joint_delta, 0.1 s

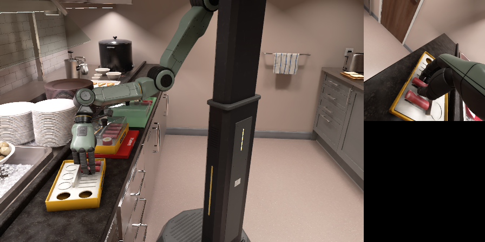R joints -80 29 60 34 -75 -70, 73 619 943, 0 0 -100, -81 58 0, 19, tips 20 36 149, 31 74 151, 8 75 150, -13 50 72. Torso joints 834. Base. Camera -826 1032 1510, 66 -65 -37, -70 -72 2

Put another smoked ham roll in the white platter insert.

R500500500500500500507t500496500i500504500m500504500r500500500 B500500500
